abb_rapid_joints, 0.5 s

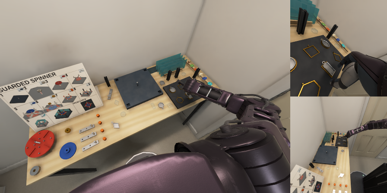R joints 18 62 -45 92 22 -78 110, 407 -445 919, 1 0 -100, 25 -97 0, 25, tips 13 13 105, 12 65 105, 6 37 62, -9 34 56, -18 33 50. Torso joints 846. Base. Camera 116 -26 1553, 50 -17 -85, -33 -95 0
MoveAbsJ [18.0,61.5,-45.5,91.7,22.4,-77.7,110.3], vmax, fine, tool0;
g_MoveTo 25.0;
Set_thumb [12.6,13.5,104.5];
Set_index [12.3,65.4,105.3];
Set_middle [5.5,36.8,61.9];
Set_ring [-8.8,33.7,55.7];
Set_little [-18.0,33.2,49.7];
Set_torso [846.4];
Set_base [0.0,0.0,0.0];

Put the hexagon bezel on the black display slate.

MoveAbsJ [16.5,69.4,-48.8,97.8,30.1,-53.3,83.3], vmax, fine, tool0;
g_MoveTo 25.9;
Set_thumb [12.7,13.1,104.5];
Set_middle [5.5,36.7,62.3];
Set_little [-17.8,33.2,49.9];
